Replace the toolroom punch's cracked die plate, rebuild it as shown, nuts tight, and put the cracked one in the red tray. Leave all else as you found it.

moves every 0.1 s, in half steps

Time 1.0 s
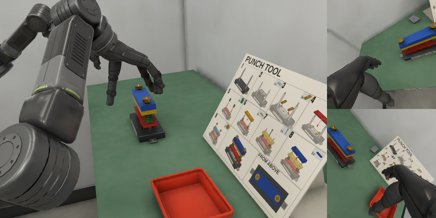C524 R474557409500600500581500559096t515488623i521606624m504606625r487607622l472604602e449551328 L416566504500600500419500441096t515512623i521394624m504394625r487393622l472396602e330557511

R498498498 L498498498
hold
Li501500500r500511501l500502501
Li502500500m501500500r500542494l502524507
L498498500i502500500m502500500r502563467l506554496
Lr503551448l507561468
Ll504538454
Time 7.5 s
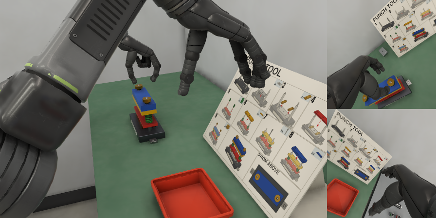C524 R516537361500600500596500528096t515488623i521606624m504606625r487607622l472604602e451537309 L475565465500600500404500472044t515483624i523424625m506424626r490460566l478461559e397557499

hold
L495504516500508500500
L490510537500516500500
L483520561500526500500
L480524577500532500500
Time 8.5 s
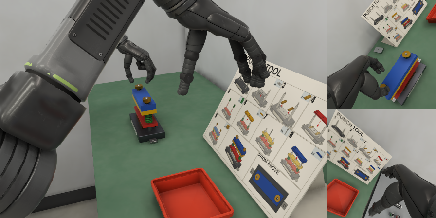C524 R516537361500600500596500528096t515488623i521606624m504606625r487607622l472604602e451537309 L468575493500600500401500515044t515483624i523424625m506424626r490460566l478461559e380568511

L488514545500520500500e482506507
L493506522
L496500506500504500500
hold
hold
hold
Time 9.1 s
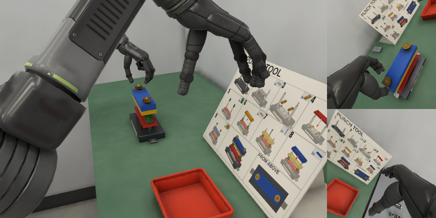C524 R516537361500600500596500528096t515488623i521606624m504606625r487607622l472604602e451537309 L467577500500600499403500525044t515483624i523424625m506424626r490460566l478461559e378569512

hold
hold
L500496496
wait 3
L494510498
L490522501502498500500
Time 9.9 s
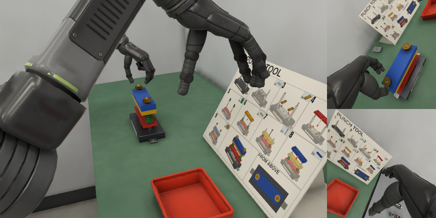C524 R516537361500600500596500528096t515488623i521606624m504606625r487607622l472604602e451537309 L467578500500600500403500525044t515483624i523424625m506424626r490460566l478461559e378569512

L490528503
L494524500
L498514498
L498504498
hold
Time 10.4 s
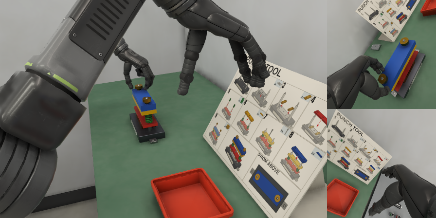C524 R516537361500600500596500528096t515488623i521606624m504606625r487607622l472604602e451537309 L466583500500600500403500524044t515483624i523424625m506424626r490460566l478461559e375572513

hold
Lt500494500i500505500m500507499
Lt500489500i500511500m500512499
Lt500488500i500511500m500513499
Lt500489500i500511500m500510500
Lt500501500i500505500m501500500
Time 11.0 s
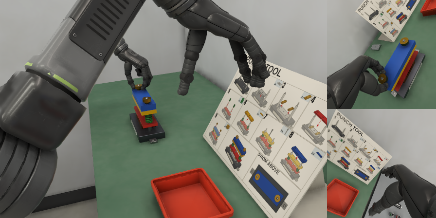C524 R516537361500600500596500528096t515488623i521606624m504606625r487607622l472604602e451537309 L466583500500600500403500524022t515473625i524435625m506435626r490460566l478461559e375572513

Lt500499500i500500499m500501500
Lt501488496i499504498m500506497r500500498l500500499
Lt502477493i499508497m499511496r500500497l501500497
L498498498500488498500i499509497m500511495
L500496498500466498500t502479493i499510497m500512495r500500497l501499497
L500496498500452500500r500500497l501500498
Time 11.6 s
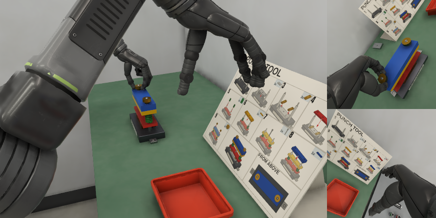C524 R516537361500600500596500528096t515488623i521606624m504606625r487607622l472604602e451537309 L466583500500600500402500518020t515471624i524437625m506435625r490460563l479461557e374572513

L500496498500448500500t504478493m499513495l500500498
L498496500500450500500t506474491i497510497m499515494r500500497l500500498
L498496500502452500500t509471489i497511496m499516493l500500498
L498496500502454500500t511471488i497512496r500500497l500499498
L498496500500456500500t513470488r499499498l500499498
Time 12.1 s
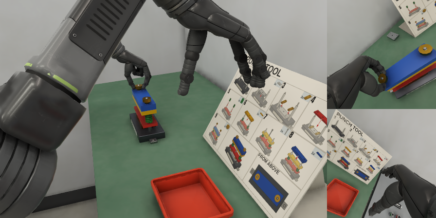C524 R517537361500600500596500528096t515488623i521606624m504606625r487607622l472604602e451537309 L466583500500600501403500474018t509470624i525438625m507437625r491460559l479460553e375571513

L498496498500450500500e518488493
L500496496500440500500
L500496496500432502500t516472489i496514495m498516493r500499499l500499499
L500496496500426502500
L498496496502438500500t519471488r500499499
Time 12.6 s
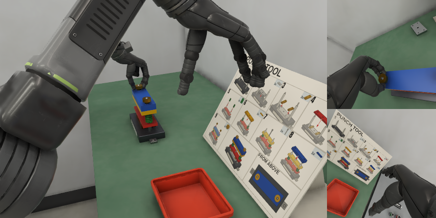C524 R516537361500600500596500528096t515488623i521606624m504606625r487607622l472604602e451537309 L465583500500600500433500426017t510470624i524437625m506438625r490459557l478458551e382568510

L500496496502466500500m500513494r500499499
hold
Lt506470488i498517494m500509496r500498499
hold
Lt502477492i499513496m500506497r500499500
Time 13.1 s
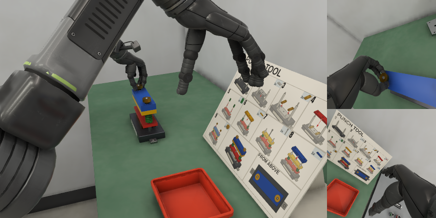C524 R516537361500600500596500528096t515488623i521606624m504606625r487607622l472604602e451537309 L465583501500600501445500416018t519471624i523435625m505441624r490457556l478458551e385567509

Lt501492498i500505499m500502499r500501500
Lt501500500i500499500m501500500
Lt502501500i500498500m500499500r500501500
Lt502501500i500498500m500498500
Lt502501499i500497500m500498499
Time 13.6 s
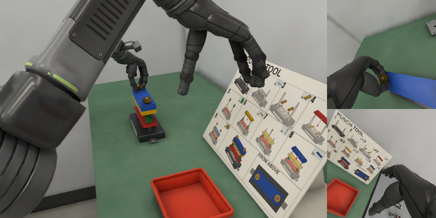C524 R517537361500600500596500528096t515488623i521606624m504606625r487607622l472604602e451537309 L465583501500600501445501416023t519474625i523433625m505438625r490458556l478458551e386567508

L500498494t500504499i500494500m500493499r500501502l500501501
Lt498507500i500493500m501489500r500503503
Lt497506500i500496500m501488500r500501506l500502505
Lt497503500m501494501l501501503
L500498500t498500500m500499501r500500504l501502504
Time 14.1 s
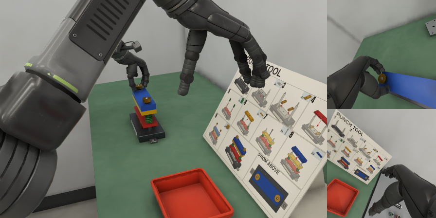C524 R517537361500600500596500528096t515488623i521606624m504606625r487607622l472604602e451537309 L466583500500600501445501417039t517480624i523427625m506426625r490460561l478460554e386567508

L505498510m500502501l501501503
L513496517r500500502
L523496513r500500502l500500502e510492493
L528496503t499498500
L530498508t501494500r500500502l500500501
